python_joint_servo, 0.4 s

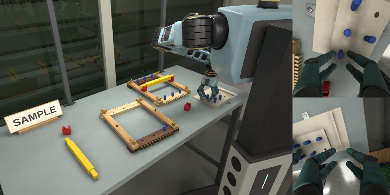R joints 51 62 -75 123 -116 82 -38, 370 -218 108, 0 1 -100, 14 -99 -1, 24, tips 19 -20 131, 19 20 131, -19 20 131, -19 -20 131. L joints 73 9 -112 95 -111 68 -47, 340 -29 36, 0 0 -100, -78 -63 0, 24, tips 19 20 131, 19 -20 131, -19 -20 131, -19 20 131. Torso joints 801. Base. Camera -563 597 641, 83 -25 -50, -29 -96 1
right.servo_j([0.890, 1.083, -1.308, 2.142, -2.021, 1.440, -0.667])
right.gripper.move(0.024)
right.move_thumb(0.019, -0.020, 0.131)
right.move_index(0.019, 0.020, 0.131)
right.move_middle(-0.019, 0.020, 0.131)
right.move_ring(-0.019, -0.020, 0.131)
left.servo_j([1.280, 0.151, -1.958, 1.666, -1.929, 1.190, -0.822])
left.gripper.move(0.024)
left.move_thumb(0.019, 0.020, 0.131)
left.move_index(0.019, -0.020, 0.131)
left.move_middle(-0.019, -0.020, 0.131)
left.move_ring(-0.019, 0.020, 0.131)
torso.move(0.801)
base.move(0.000, 0.000, 0.000)

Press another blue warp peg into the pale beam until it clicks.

right.move_thumb(0.019, -0.021, 0.131)
right.move_index(0.019, 0.019, 0.131)
right.move_ring(-0.019, -0.019, 0.131)
left.servo_j([1.281, 0.152, -1.959, 1.667, -1.931, 1.189, -0.820])
left.gripper.move(0.012)
left.move_thumb(0.019, 0.013, 0.131)
left.move_index(0.019, -0.015, 0.131)
left.move_middle(-0.019, -0.015, 0.131)
left.move_ring(-0.019, 0.015, 0.131)
